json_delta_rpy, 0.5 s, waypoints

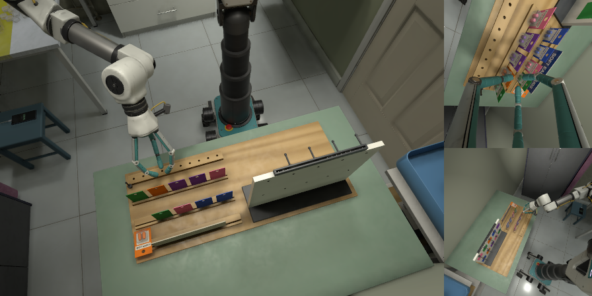R 533 -316 156, 46 7 -89, 88 13 46, 24, tips 0 -19 199, 16 9 200, -16 9 199. Base. Camera 851 -149 889, -44 3 -90, 13 99 -4

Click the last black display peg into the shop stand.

{"arm": {"position": {"x": -11.0, "y": -136.7, "z": -51.9}, "rotation": {"roll": -4.0, "pitch": 26.2, "yaw": -1.1}, "index": {"index_x": 0.1, "index_y": 0.0, "index_z": -0.1}, "middle": {"middle_x": 0.6, "middle_y": -0.4, "middle_z": -0.1}}}
